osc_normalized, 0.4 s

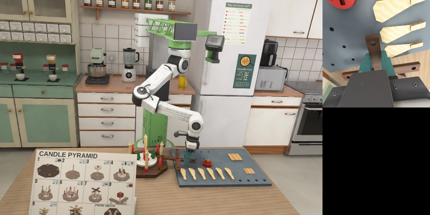R 730 -62 74, -5 -11 -99, 95 -32 -1, 25. Base. Camera 1811 -602 834, -88 30 -36, 30 95 6

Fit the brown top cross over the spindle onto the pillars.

[-0.072, 0.354, 0.017, 0.095, -0.048, 0.010, 0.99, 0.000, 0.000, 0.000]
